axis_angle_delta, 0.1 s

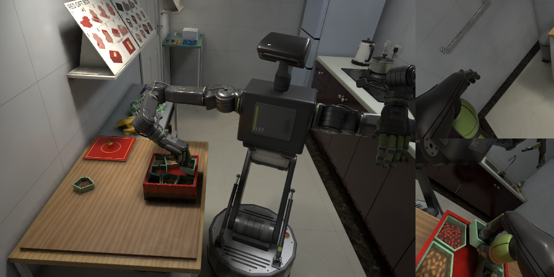R 334 -294 124, -1 19 -98, -19 96 19, 0, tips 15 40 124, 24 53 125, 6 54 125, -10 43 56, -22 42 50. L 301 328 343, -1 1 -100, -100 0 1, 96, tips 15 30 113, 21 -123 113, 4 -124 114, -12 -124 110, -29 -119 91. Base. Camera 1121 79 798, -80 -28 -54, -35 93 4

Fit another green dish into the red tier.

right position: -0.1 0.2 -0.5; rotation: 0.86 -0.49 0.14 0.2; gripper: 0.0; thumb: 0.1 1.4 -0.5; index: -0.2 -0.7 -0.3; middle: 0.0 -0.7 -0.3; ring: 0.0 0.0 0.0; little: 0.1 -0.1 0.1
left position: 0.0 0.0 0.0; rotation: 0.99 0.14 -0.03 0.1; thumb: 0.0 0.0 0.0; index: 0.0 0.0 0.0; middle: 0.0 0.0 0.1; ring: -0.1 -0.1 0.0; little: 0.0 -0.2 -0.1
base: 0.0 0.0 0.0
